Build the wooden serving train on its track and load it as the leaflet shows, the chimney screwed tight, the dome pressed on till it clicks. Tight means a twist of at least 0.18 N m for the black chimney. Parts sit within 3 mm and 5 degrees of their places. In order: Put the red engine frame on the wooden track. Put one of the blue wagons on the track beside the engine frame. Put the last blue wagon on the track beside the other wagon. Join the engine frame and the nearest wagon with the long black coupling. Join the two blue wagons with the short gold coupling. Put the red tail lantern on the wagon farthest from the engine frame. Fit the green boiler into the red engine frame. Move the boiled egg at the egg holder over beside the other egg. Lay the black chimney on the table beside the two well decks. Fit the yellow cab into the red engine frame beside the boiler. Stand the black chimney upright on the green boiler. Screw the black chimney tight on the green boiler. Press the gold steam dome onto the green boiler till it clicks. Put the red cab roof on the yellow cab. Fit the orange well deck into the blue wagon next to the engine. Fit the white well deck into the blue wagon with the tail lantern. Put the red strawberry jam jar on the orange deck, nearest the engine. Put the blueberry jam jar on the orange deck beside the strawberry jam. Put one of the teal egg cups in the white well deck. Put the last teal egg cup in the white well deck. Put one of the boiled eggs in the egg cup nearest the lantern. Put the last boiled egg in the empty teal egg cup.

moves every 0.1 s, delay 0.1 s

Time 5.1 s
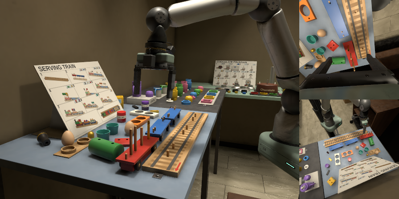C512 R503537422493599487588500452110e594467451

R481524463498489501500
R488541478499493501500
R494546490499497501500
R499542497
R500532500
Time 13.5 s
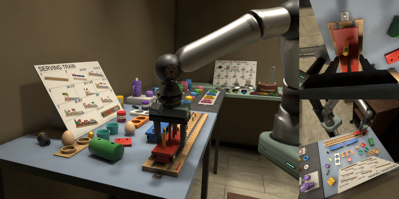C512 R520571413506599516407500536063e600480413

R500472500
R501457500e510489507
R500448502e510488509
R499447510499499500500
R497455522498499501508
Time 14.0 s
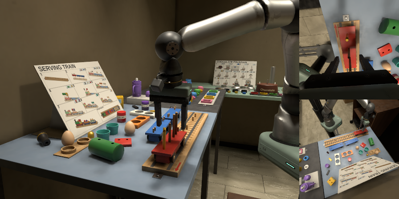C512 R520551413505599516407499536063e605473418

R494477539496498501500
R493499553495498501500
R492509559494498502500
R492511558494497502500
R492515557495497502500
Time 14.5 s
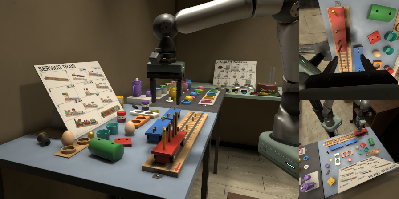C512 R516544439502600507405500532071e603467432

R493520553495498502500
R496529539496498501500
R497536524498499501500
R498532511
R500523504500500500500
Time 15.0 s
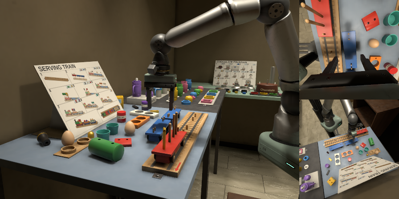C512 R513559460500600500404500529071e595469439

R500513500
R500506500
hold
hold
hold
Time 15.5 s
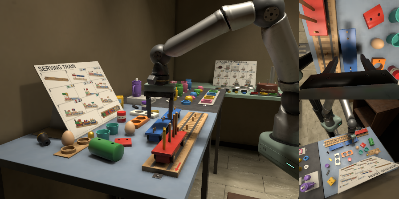C512 R513564461500600500404500529071e594470438

R500508500
R500516500e494506495
R499520501
R499520500
R500518500
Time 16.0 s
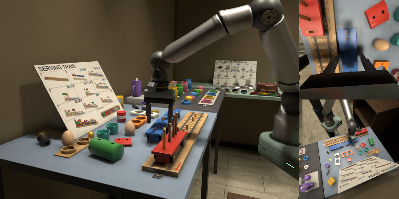C512 R513572461500600500404500529071e590473437

R500513500
R500506500
R500502500
hold
R500500500500500501475
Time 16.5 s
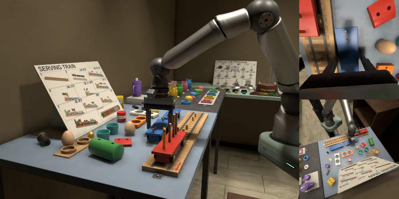C512 R513576461500600500404500529071e589474436

hold
R500500500500500500500
R500500500
hold
hold
R500488500
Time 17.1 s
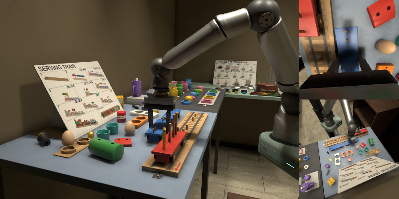C512 R513576461500600500404500529055e589474436

R503475500
R513465499500501500500
R526462499500502500500
R541470499500503500500
R549484499500504499500
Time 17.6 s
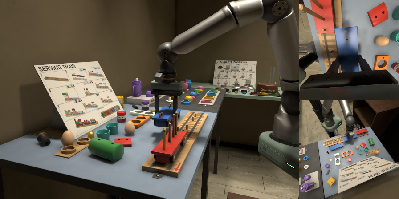C512 R524560461499600500405499531055e605463440

R542502499500504499500
R530515500
R516520500500501499500
R505518500
R500512500
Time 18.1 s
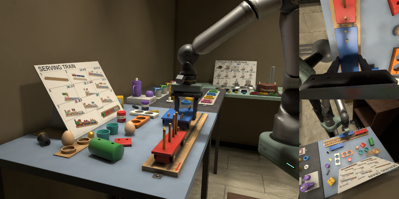C512 R538566460500600500406500535055e613459443

R500505500
hold
hold
hold
R500501500
R500503500500501500500
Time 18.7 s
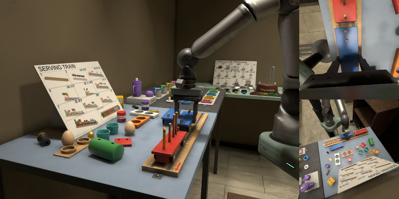C512 R538568460500600500406500535055e612459442

R500504500
R500504500
R500504500500500501500
R500504500
R500504499
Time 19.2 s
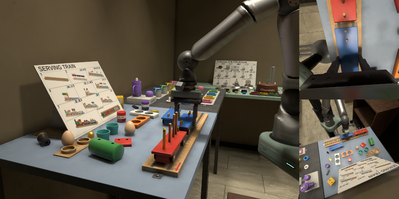C512 R538570460499600500407499536055e611460442

R500505500
R500505500
R500504500
R500503500
hold
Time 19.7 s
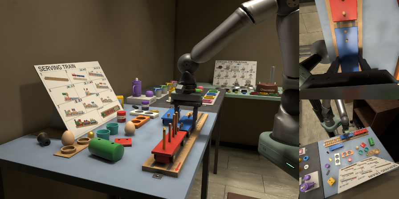C512 R538572460499600500407499536055e610461441

hold
R500501500500500500510
R500501500500500500508
R500500500
hold
hold
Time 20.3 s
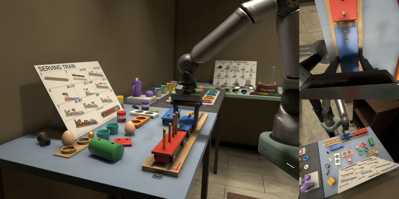C512 R538572460499600500407499536063e610461441

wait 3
R500488500
R500475502
R499463508
R497459518500499500508
R494471535500498499500
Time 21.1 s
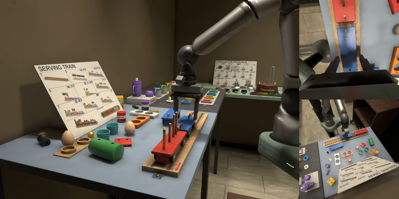C512 R538560463499600500407499536064e616457446

R491487550500498499500e485504507
R490495557500498500500e477507506
R491497558500498500500e475508510
R490498559500498500500
R490501556500498500500
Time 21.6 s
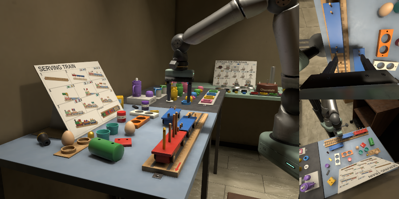C512 R533553491500600499405500532071e605461452

R493512544501498500500
R495524530
R497525516
R500520506500500500500
R500512500
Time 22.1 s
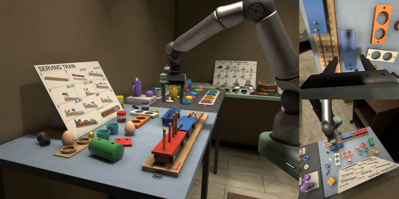C512 R530562509500600500405500530071e593466457

R500505499
hold
R500500500
hold
hold
R500508500
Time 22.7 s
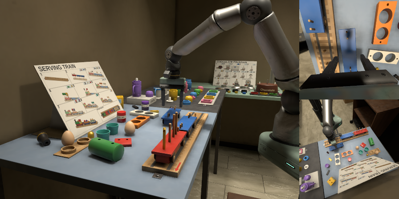C512 R530564509500600500405500530071e593467457

R500516500
R500521499
R500521500
R500518500
R500512500
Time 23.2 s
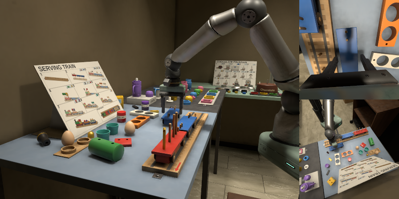C512 R530574509500600500405500530071e588470457

R500506500
R500502500
hold
R500500500500500500475
hold
hold
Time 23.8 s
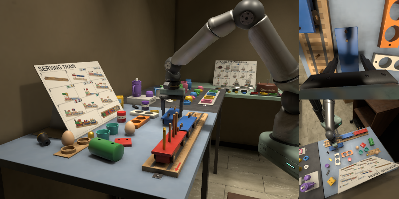C512 R530576509500600500405500530055e587470457

hold
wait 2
R500488500
R503475499
R514465497500501500500
R526462496500502500500
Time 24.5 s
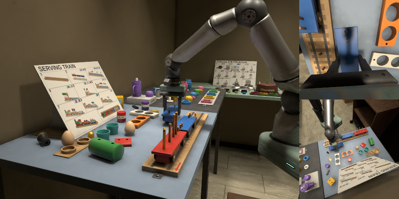C512 R531569509500600500405500530055e594466457

R540470494500503500500
R549485492501503500500
R544502492500503500500
R531515494
R515520497500501499500e499501497
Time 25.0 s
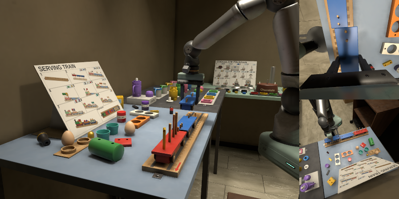C512 R553560505499600500406499535055e616455459

R505519499
R500512500
R500505501
hold
hold
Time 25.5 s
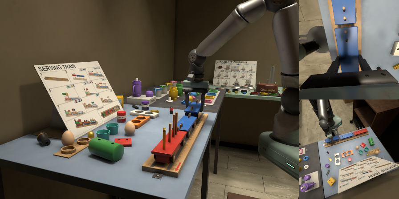C512 R555567505500600500406500535055e612457457

hold
hold
R501502500
R501504500499500500500
R500505500
R500505500
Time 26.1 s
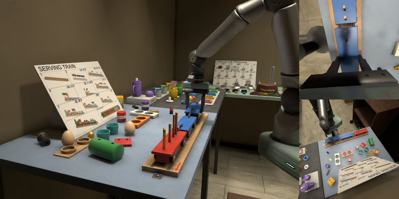C512 R555569505500600500406500535055e611457457

R500505500
R500505500
R500505500
R500505500
hold
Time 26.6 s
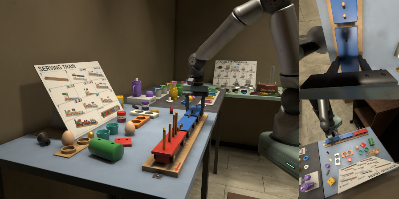C512 R555572505500600499406500535055e609458457

R500501500
R500501500500500500500
hold
R500501500500500500510
R500501500500500500508
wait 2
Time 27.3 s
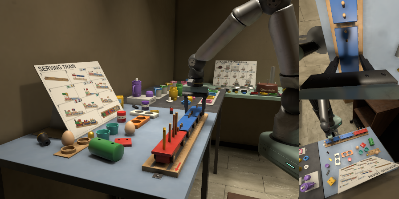C512 R555572505500600500407500536063e608458457

R500499500
hold
hold
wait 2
R500487500
R499473501
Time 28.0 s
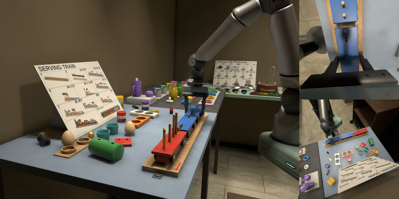C512 R555572505500600499407500536063e610457457

R492463507501497500500
R482461516502494499470
R470476529503490498500
R459494539504486498500
R453504543505484499500
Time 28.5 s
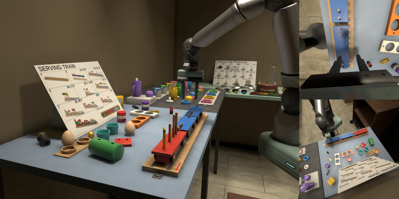C512 R545555514501600503403500524033e603460459

R454505544505483500500
R454506543505483500500
R453506543505484500500
R453505543505484501500
R453506544505484502500
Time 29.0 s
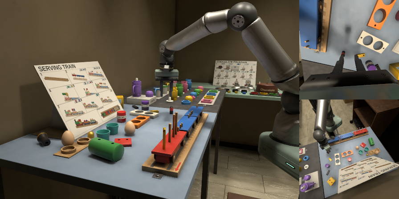C512 R519557538500599513400501493033e580477471

R453506544505484502500
R453505544505484502500
R455505541505484502500
R457506539505485503500
R463514533504488503500
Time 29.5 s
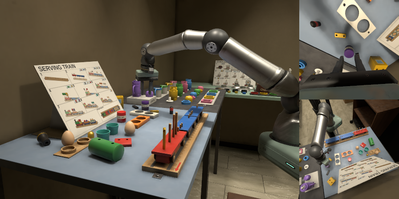C512 R494560561493598520407501464033e567500493

R471525526503490502500
R482529516502493501500
R493526507
R498516501
R499508500500500501500
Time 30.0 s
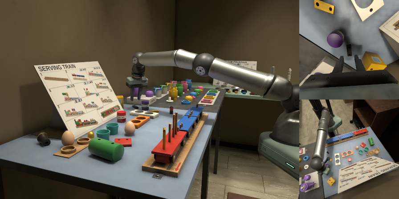C512 R483572570489597523412501452033e563516503

hold
R500501500
hold
hold
hold
